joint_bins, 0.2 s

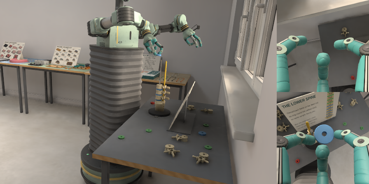R joints 102 8 -93 131 116 -134 -77, 432 -1 387, 64 -6 -77, -33 -92 -20, 37, tips 0 -25 133, 30 17 148, 18 -11 95. L joints 121 75 -104 133 108 -114 -129, 448 409 437, 52 28 -81, 69 -70 20, 50, tips 0 34 139, 39 -23 147, 18 11 95. Torso joints 448. Base. Camera 1461 -1083 523, -71 66 -25, 67 74 5

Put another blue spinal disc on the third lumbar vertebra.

127 124 129 121 127 128 125 63 128 128 128 128 128 128 128 128 128 128 128 128 128 128 128 128 90 128 128 128 128 128 128 128 128 128 128 128 128 128
